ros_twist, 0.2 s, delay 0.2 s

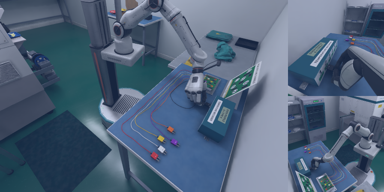R 776 -287 18, 51 -14 -85, -27 -96 0, 0, tips 25 54 153, 26 79 155, 9 62 104, -14 57 93, -30 55 83. Base. Camera 628 -949 615, -25 67 -70, 92 39 3

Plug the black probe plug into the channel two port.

twist: {linear: {x: 0.049, y: -0.010, z: 0.006}, angular: {x: 0.00, y: 0.00, z: 0.00}}
gripper: {position: 0.000}
thumb: {thumb_x: -0.002, thumb_y: 0.001, thumb_z: 0.001}
index: {index_x: -0.001, index_y: -0.001, index_z: 0.001}
middle: {middle_x: 0.002, middle_y: 0.000, middle_z: -0.017}
ring: {ring_x: 0.000, ring_y: -0.003, ring_z: -0.018}
little: {little_x: 0.003, little_y: 0.004, little_z: -0.021}
cmd_vel: {linear: {x: -0.002, y: 0.000}, angular: {z: 0.00}}
